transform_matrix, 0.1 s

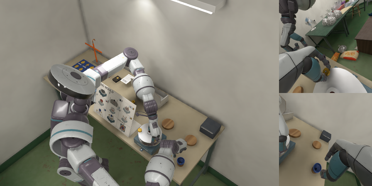R 638 -116 983, 0 0 -100, 82 57 0, 22, tips 21 29 153, 22 88 155, 9 54 93. L 495 32 937, 0 0 -100, -27 96 0, 2, tips 7 -42 154, 40 -73 155, 9 -56 87. Base. Camera 388 -939 2440, 2 69 -72, 100 -7 -4
right matrix: -0.573 0.819 0.002 0.638 0.819 0.573 0.000 -0.116 -0.001 0.002 -1.000 0.983; gripper: 0.022; thumb: 0.021 0.029 0.153; index: 0.022 0.088 0.155; middle: 0.009 0.054 0.093
left matrix: -0.964 -0.267 -0.003 0.495 -0.267 0.964 0.004 0.032 0.002 0.005 -1.000 0.937; gripper: 0.002; thumb: 0.007 -0.042 0.154; index: 0.040 -0.073 0.155; middle: 0.009 -0.056 0.087
base: 0.000 0.000 0.000

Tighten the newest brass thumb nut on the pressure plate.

right matrix: -0.573 0.819 0.003 0.638 0.819 0.573 0.000 -0.116 -0.002 0.002 -1.000 0.983; thumb: 0.021 0.028 0.153; index: 0.022 0.087 0.155
left matrix: -0.965 -0.264 -0.002 0.495 -0.264 0.965 0.005 0.032 0.001 0.005 -1.000 0.936; gripper: 0.005; thumb: 0.005 -0.039 0.153; index: 0.040 -0.077 0.155; middle: 0.009 -0.056 0.086
